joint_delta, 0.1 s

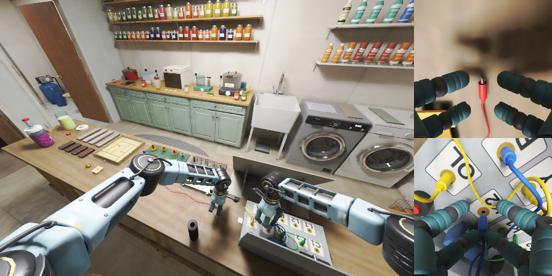R joints 76 22 -107 71 -93 77 -86, 479 -140 80, -17 -13 -98, 73 -68 -4, 27, tips 19 -22 131, 19 22 131, -19 9 127, -19 -10 128. L joints 74 14 -113 64 -94 59 -133, 508 83 35, 0 0 -100, -99 12 0, 24, tips 19 20 109, 19 -20 109, -19 -20 109, -19 20 109. Torso joints 873. Base. Camera 139 27 729, 77 25 -59, 30 -95 0

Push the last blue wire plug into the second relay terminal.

R492495497489496493497500i500500500m500493496r500507497 L500500500501500500500499i500500500m500500500r500500500 B500500500
